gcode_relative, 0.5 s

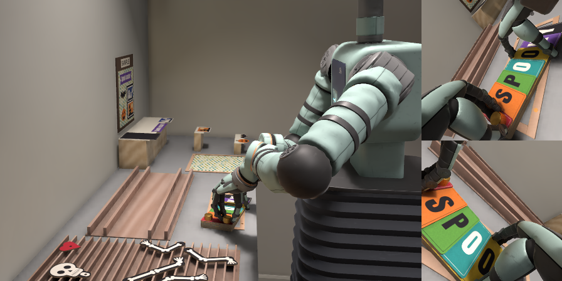R 358 -20 9, 3 0 -100, 99 -16 3, 81, tips 13 -8 104, 18 86 105, 3 85 106. L 360 120 31, 0 -1 -100, -86 51 -1, 17, tips 13 -24 104, 21 -53 106, 5 -54 105. Base. Camera 317 1202 505, 8 -97 -25, -100 -9 2

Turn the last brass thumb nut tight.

T1 G91 G1 X0.0 Y0.0 Z0.0 A0.0 B0.0 C0.0 S66.0
T1 M100 (middle) 1.2 0.5 0.2
T2 G91 G1 X0.5 Y0.7 Z0.5 A0.5 B0.0 C-23.9 S0.4
T2 M100 (thumb) 0.2 -2.9 -0.9
T2 M100 (index) -1.0 4.1 -0.8
T2 M100 (middle) 0.5 1.9 -0.9
